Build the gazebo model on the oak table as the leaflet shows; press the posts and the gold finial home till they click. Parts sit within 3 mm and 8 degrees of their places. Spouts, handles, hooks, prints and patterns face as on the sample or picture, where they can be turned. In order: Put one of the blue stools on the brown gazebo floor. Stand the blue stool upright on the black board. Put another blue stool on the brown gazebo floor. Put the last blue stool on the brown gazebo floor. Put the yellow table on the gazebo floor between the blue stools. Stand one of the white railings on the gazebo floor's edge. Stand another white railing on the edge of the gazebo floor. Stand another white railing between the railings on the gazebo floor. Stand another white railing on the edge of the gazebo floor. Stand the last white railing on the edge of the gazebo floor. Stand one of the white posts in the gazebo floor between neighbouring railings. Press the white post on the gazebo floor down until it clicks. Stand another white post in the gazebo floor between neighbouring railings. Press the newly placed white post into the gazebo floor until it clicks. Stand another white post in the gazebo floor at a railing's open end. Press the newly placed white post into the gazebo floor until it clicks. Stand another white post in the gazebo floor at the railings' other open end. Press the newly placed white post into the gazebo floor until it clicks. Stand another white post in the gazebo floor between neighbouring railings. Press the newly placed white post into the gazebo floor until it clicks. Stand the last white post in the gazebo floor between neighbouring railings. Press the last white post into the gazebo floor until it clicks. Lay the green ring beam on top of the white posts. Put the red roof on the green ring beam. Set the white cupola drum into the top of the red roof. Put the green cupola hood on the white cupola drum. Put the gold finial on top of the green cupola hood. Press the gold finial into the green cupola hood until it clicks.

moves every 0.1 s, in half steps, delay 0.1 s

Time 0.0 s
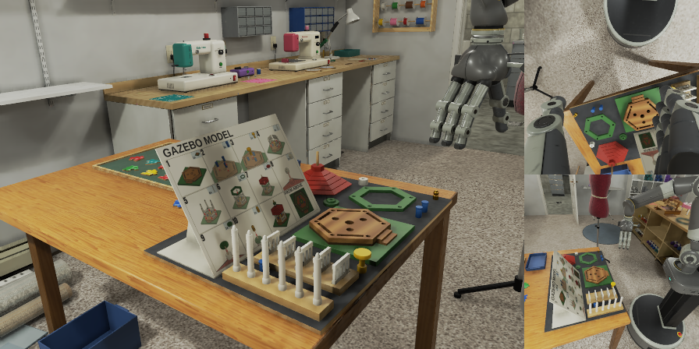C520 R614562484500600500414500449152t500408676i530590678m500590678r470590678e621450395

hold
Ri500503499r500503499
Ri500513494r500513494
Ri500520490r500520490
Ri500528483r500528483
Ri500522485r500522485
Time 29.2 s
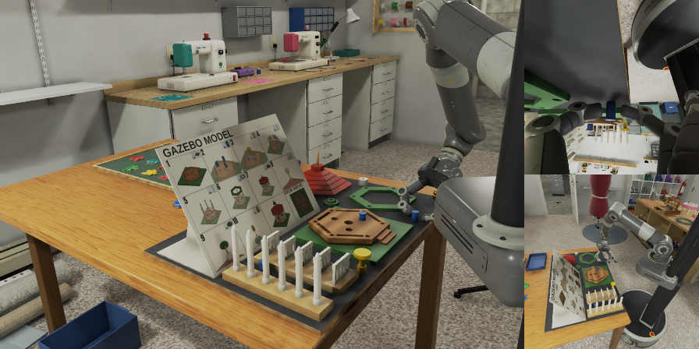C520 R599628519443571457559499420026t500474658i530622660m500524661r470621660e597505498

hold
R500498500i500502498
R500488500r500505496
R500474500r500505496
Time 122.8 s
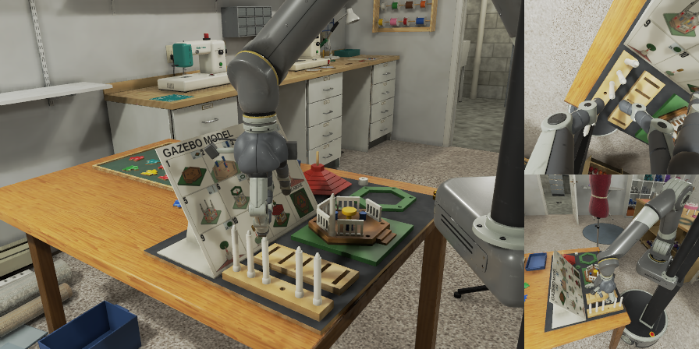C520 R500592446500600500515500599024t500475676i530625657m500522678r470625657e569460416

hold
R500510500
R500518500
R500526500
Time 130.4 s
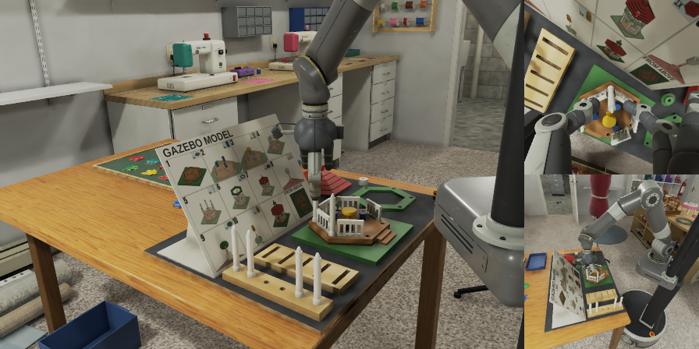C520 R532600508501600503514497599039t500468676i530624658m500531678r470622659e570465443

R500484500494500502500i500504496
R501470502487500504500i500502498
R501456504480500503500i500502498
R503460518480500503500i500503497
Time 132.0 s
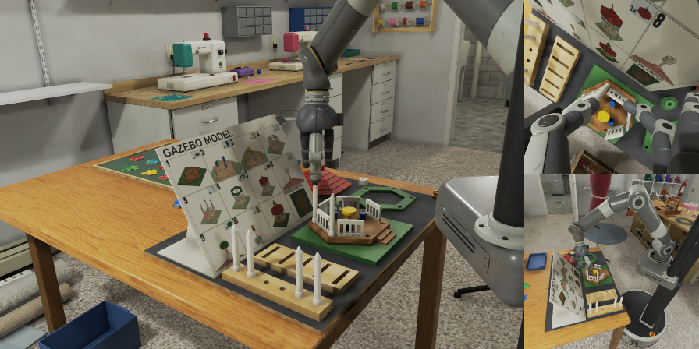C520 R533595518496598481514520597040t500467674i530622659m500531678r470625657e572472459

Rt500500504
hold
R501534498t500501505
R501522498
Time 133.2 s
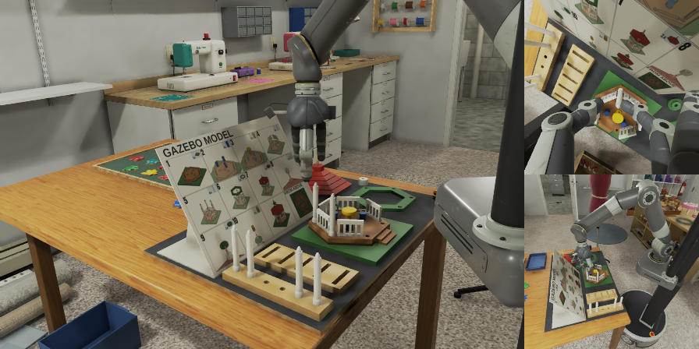C520 R525588504498599486515514598028t500475677i530621660m500526678r470625657e573465446

R443500406508500498500i500503497e488486441
R443498408506500500500e489488447
R444498410506500500500
R441498408506500498500
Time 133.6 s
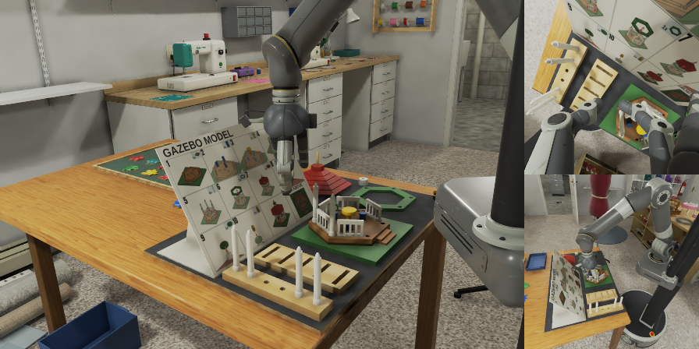C520 R512588484499600492515508599024t500475676i530625657m500523678r470625657e571462433

R441498406506498498500
R443500408506498500500
R450502416506500500500
R458506433506500498500
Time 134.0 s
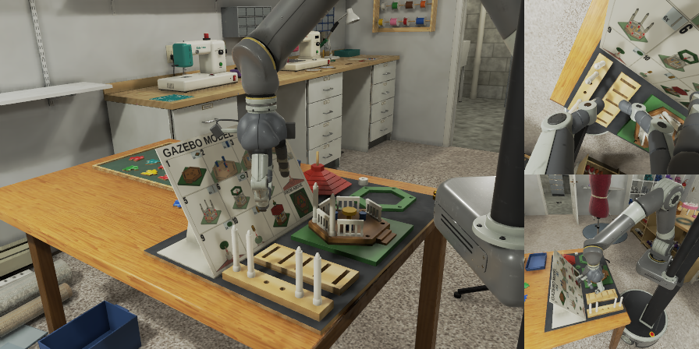C520 R499588463499600497514503599024t500475676i530625657m500522678r470625657e568461423

R471514456
R486524481
R496522495
R500510500
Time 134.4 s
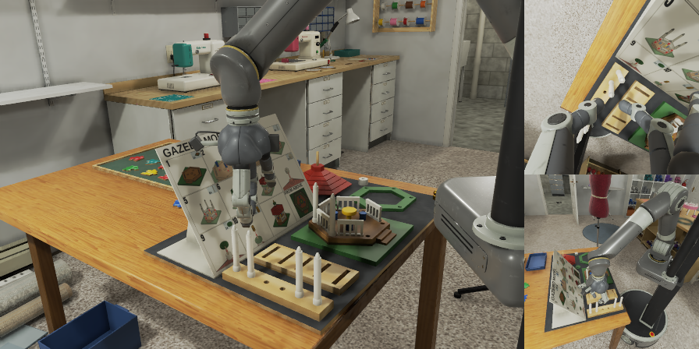C520 R493590453501600500514500599024t500475676i530625657m500522678r470625657e564463418

hold
hold
hold
R500508500
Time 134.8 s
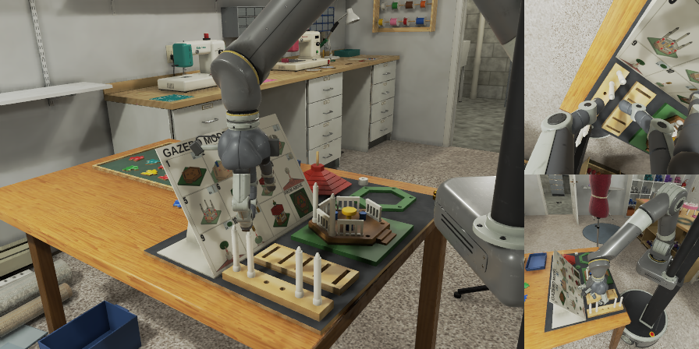C520 R492592453500600500514500599024t500475676i530625657m500522678r470625657e563464418

R500518500
R500526500
R500530500
R502530499
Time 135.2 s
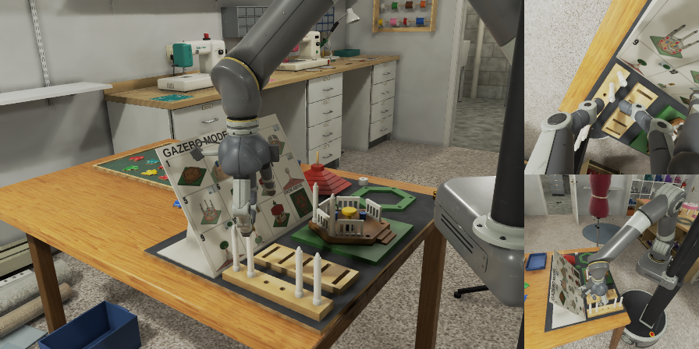C520 R492596453500600500514500599024t500475676i530625657m500522678r470625657e561465419

R502528499
R500524500
R500518500
R500510500
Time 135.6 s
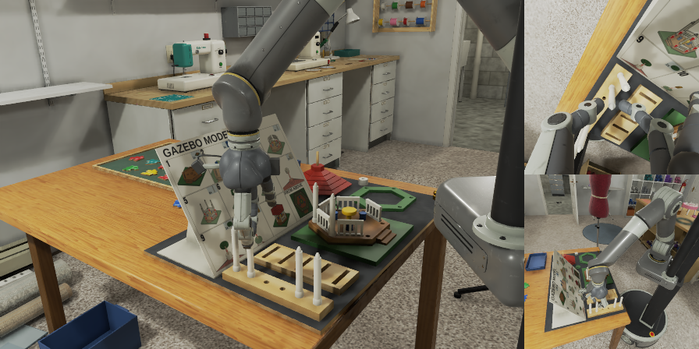C520 R492602453500600500514500599024t500475676i530625657m500522678r470625657e558467420

R500502500
hold
Rt500504500m500496500
Rt500505500m500495500
Rt500505500m500495500
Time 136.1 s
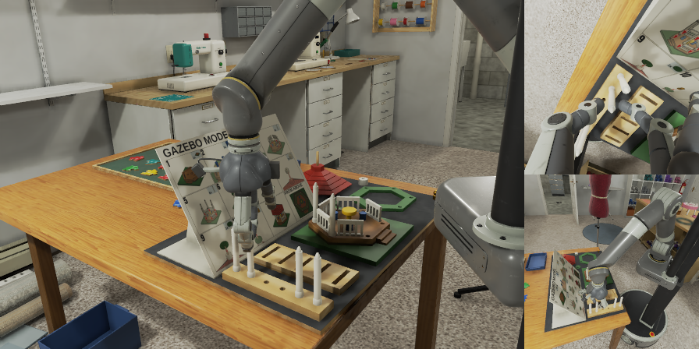C520 R492603453500600500514500599023t500476676i530625657m500522678r470625657e558468420

Rt500505500m500495500
Rt500505500m500495500
Rt500505500m500495500
Rt500501499m500498499r500499500
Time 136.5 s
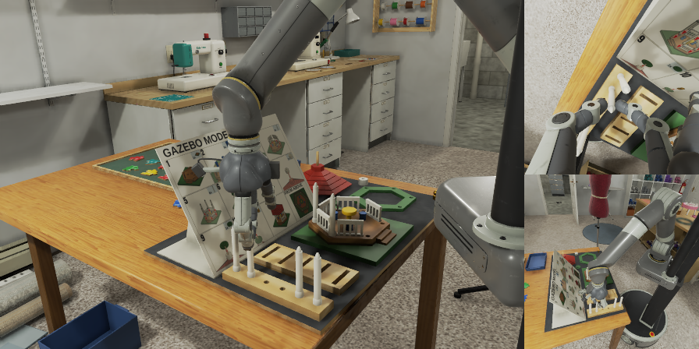C520 R492603453500600500514500599011t500481676i530625657m500516678r470625657e558468420

Rt500503498i500498502m500494497r500497502
Rt500506497i500493506m500489495r500493506
Rt500507497i500493506m500488495r500492506
Ri500492506r500492506
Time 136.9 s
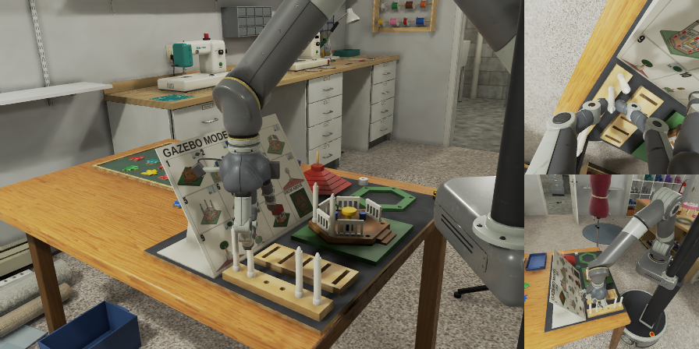C520 R492603453500600500514500599009t500482676i530623659m500515678r470622659e558468420

Ri500492506r500492506
Ri500492506r500492505
Ri500492505r500492505
Ri500492505r500492505
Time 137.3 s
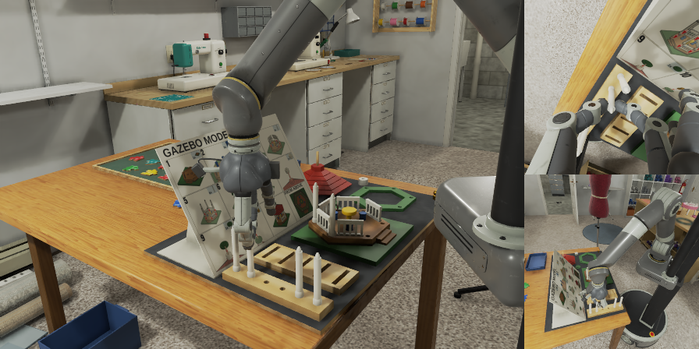C520 R492603453500600500514500599008t500483675i530613666m500514678r470612667e558468420

R500498500i500492505r500492504
R500488500i500492505r500493504
R502476501i500492504r500493504
R517466508
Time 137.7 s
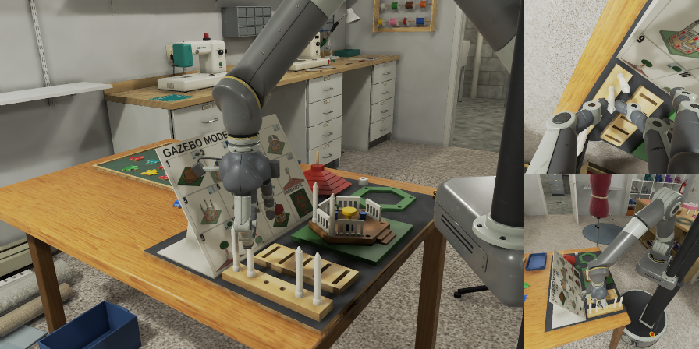C520 R492602453500600500514500599008t500483675i530603673m500514678r470602672e558468420

R534464518r500494503
R558470530502500499500i500496501
R579476538
R588478542
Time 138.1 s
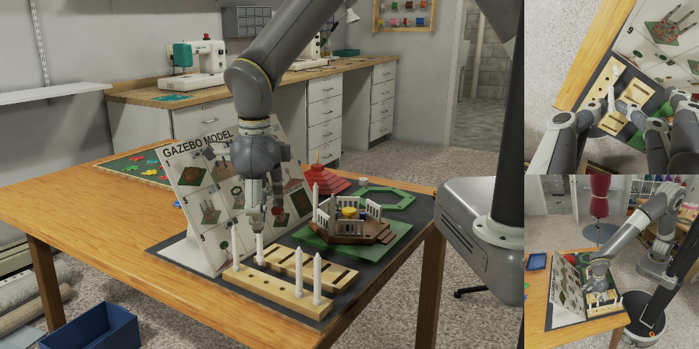C520 R500595457500600500514500599008t500483675i530597675m500514678r470596676e566462420

R591476545500500500500
R591476545
R591478545
R589478546501500498500
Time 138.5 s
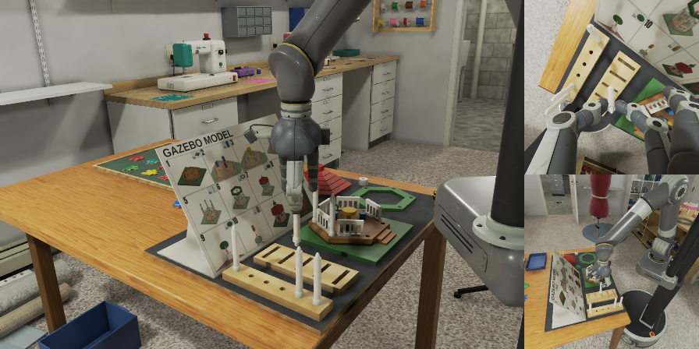C520 R520590467499600501514499599008t500483675i530594676m500514678r470595676e580455423

R589478546
R591476543
R591478543
R587480544
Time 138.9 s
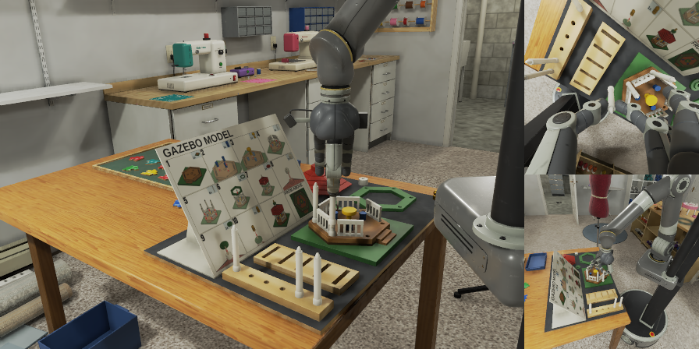C520 R537586475499600501514499599008t500483675i530594676m500514678r470595676e593450424

R580488540502500499500
R560510531
R541530520
R520536511
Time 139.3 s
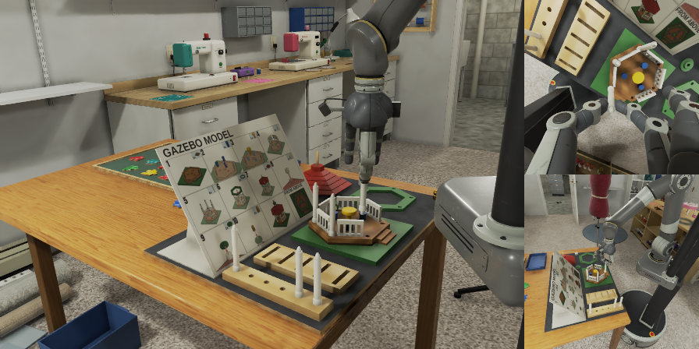C520 R557583485499600502514498599008t500483675i530594676m500514678r470595676e601448424

R507530504
R502516499e482506501
hold
hold
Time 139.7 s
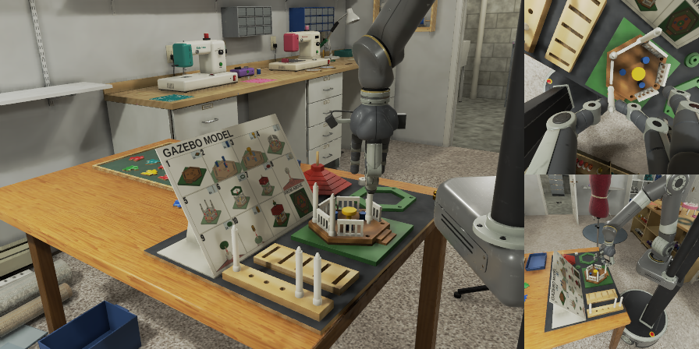C520 R560590486500600502514498599008t500483675i530594676m500514678r470595676e597450427

hold
R499510502
R499520502
R500530500499500498500
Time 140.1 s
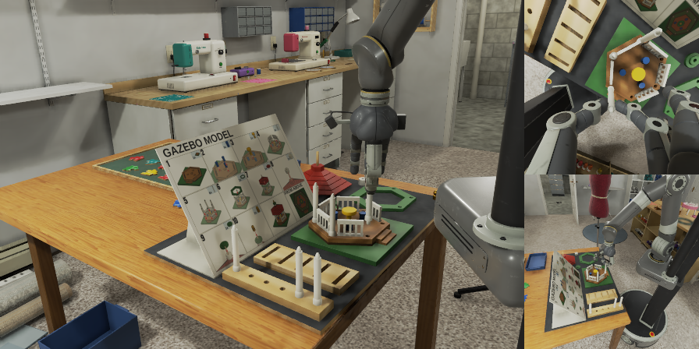C520 R560590486500600502514498599008t500483675i530594676m500514678r470595676e596450427

R502534499
R500528500
R500520500
R500514500
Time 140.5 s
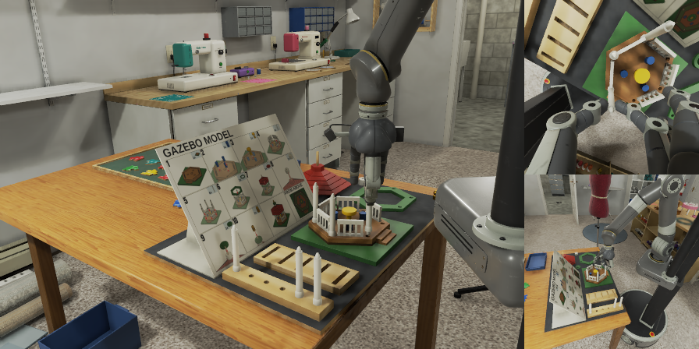C520 R560597487501600502514498599008t500483675i530594676m500514678r470595676e590452430

R500512500
R500508500
hold
hold
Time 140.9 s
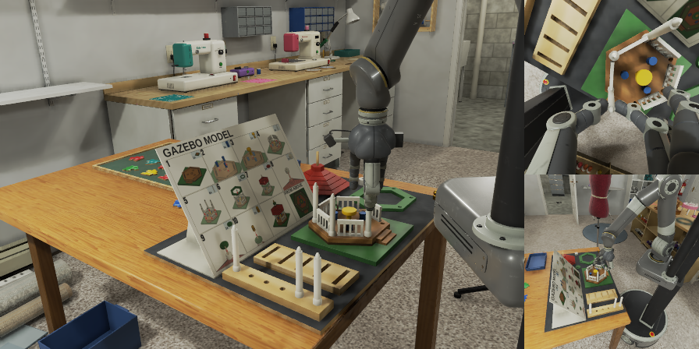C520 R560600487501600502514498599008t500483675i530594676m500514678r470595676e588453431

Rt500505498m500492497
R500498500t500502499m500497499
Rt500499500m500501500
Rt500498500m500502500
Rt500497500m500503500
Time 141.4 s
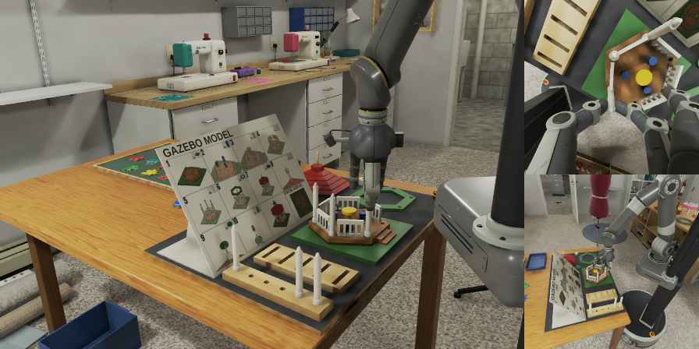C520 R560600487500600502514498599011t500482675i530594676m500516678r470595676e589453431

Rt500495500m500504500
Rt500488500i500514493m500512500r500514493
Rt500488500i500517491m500512500r500517491
Ri500521488r500520488
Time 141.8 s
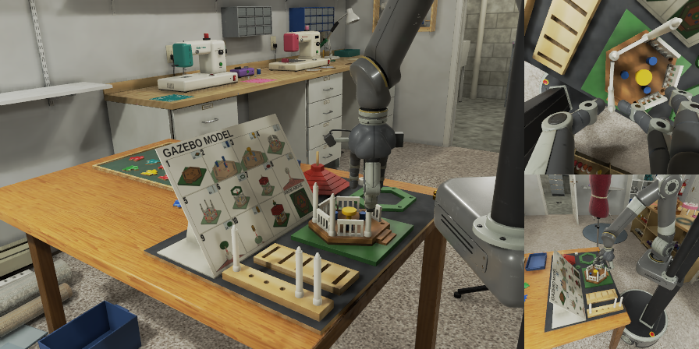C520 R560600487501600502514498599026t500474676i530601673m500523678r470602673e589453431

Ri500514490m500505500r500516489
Ri500512491r500513490
Ri500509493
R500498500i500506496r500504496
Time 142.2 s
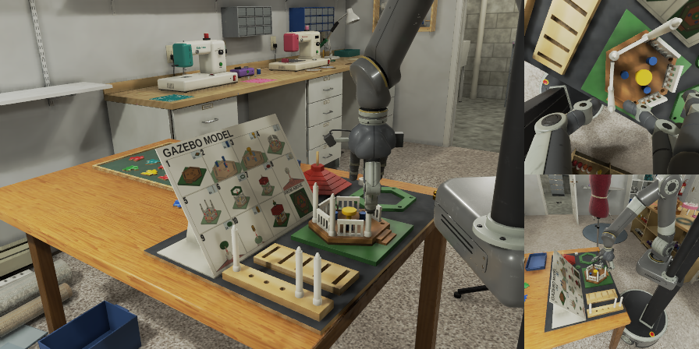C520 R560600487500600502514498599039t500468675i530618662m500530678r470620661e589453431

R500490500496500501500i500503498r500502498
R501478502490500501500
R501462504484500502500
R502454508480500503500
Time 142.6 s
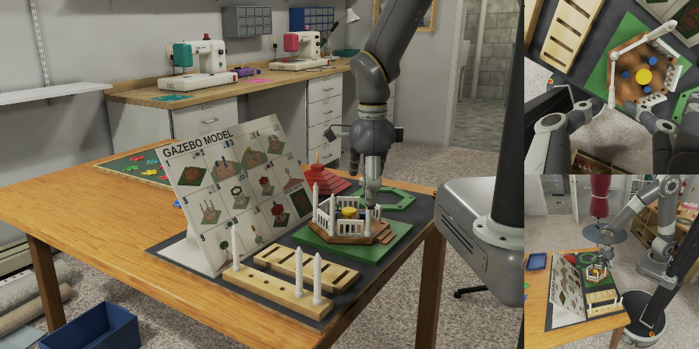C520 R560596487500600497514503599040t500468675i530624657m500531678r470624657e590453431

R504470524482500503500
R505492540486500502500
R505504540490500501500
R504508530494500502500
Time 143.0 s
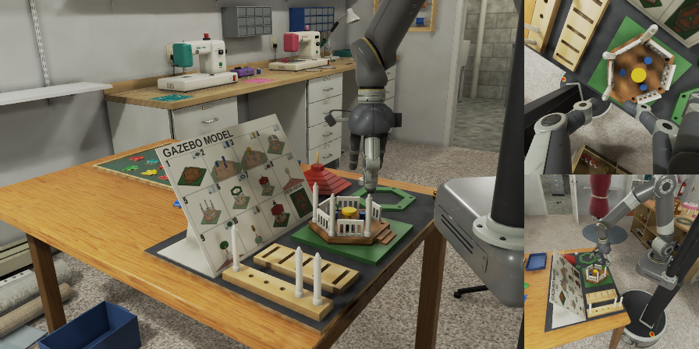C520 R560591493498599485514515598040t500468675i530625657m500531678r470624657e590454436

R504514515
R502522506
R500526500
R500528500
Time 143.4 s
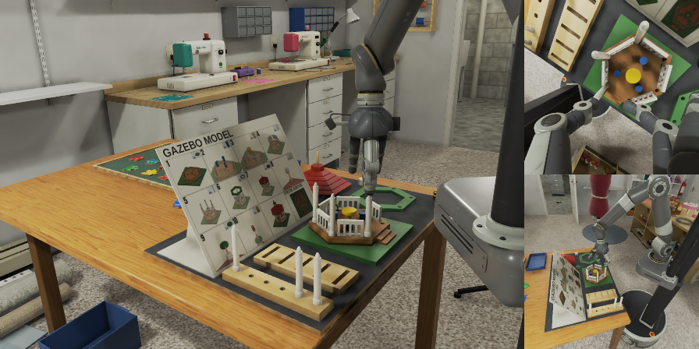C520 R561594496497598483514517597039t500468675i530625657m500531678r470624657e587456441

R502538499t500499501
R502544499
R501544498t500500503
hold
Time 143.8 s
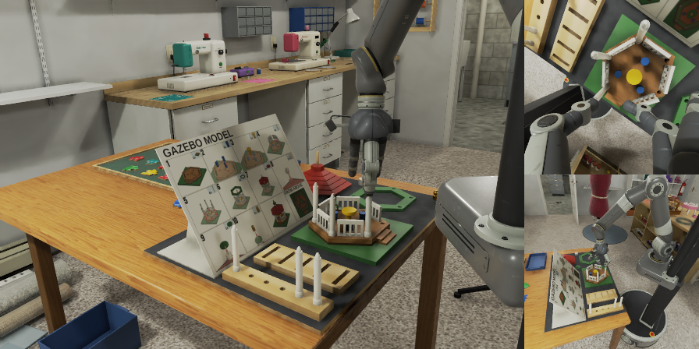C520 R561595496496598480514521597041t500467673i530625657m500531678r470624657e586458444

R501542498507500496500t500501505
hold
Rt500501505
R501540496
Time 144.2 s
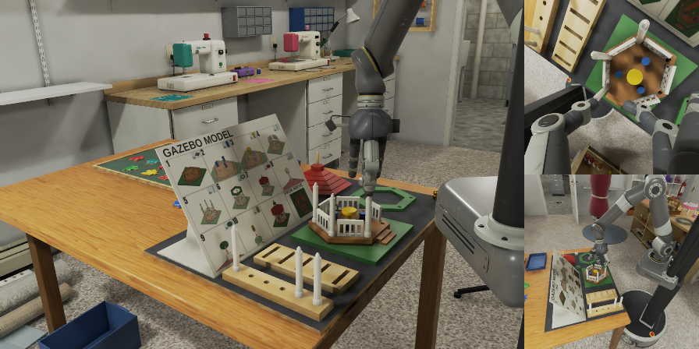C520 R561595496496597478514523596041t500466674i530625657m500531678r470624657e586459445

R501530496t500502505
R500514494
R498490492
R495468489512500497500t500502501m500496500
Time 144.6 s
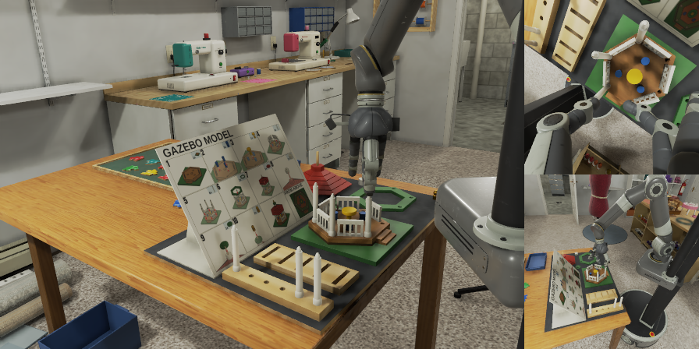C520 R561594496496598479514522597039t500468678i530625657m500531678r470624657e586458444

R482466472t500501498m500495500
R466478451508500498500m500495500
R450492431508500498500t500500498m500495500
R440496417508500500500t500510497m500495498r500500501
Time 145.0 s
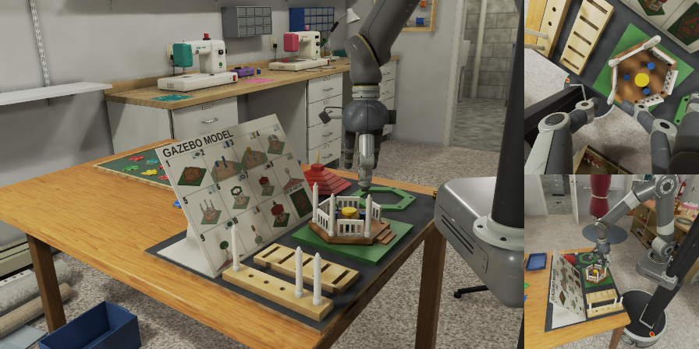C520 R555589488498599484514516598033t500470677i530625657m500526678r470624657e590454436

R436498412508500500500t500521494i500497503m500479492r500496504
R434500412508500498500t500505499i500499500m500494499r500500501
R434500412506500498500t500513495i500497502m500479492r500496504
R436498412506500500500t500493502i500502498m500510504r500502498
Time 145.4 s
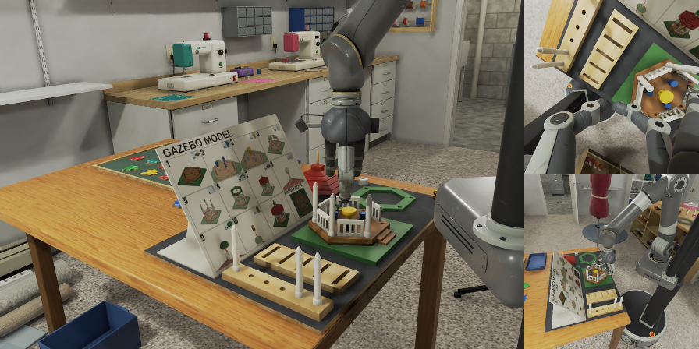C520 R541588468499600491514509599008t500482674i530622659m500513674r470623658e592451426

R438498411506500500500m500511504
R436500412506500500500e483502467
R434500412506500500500
R439500413506500498500t500498501
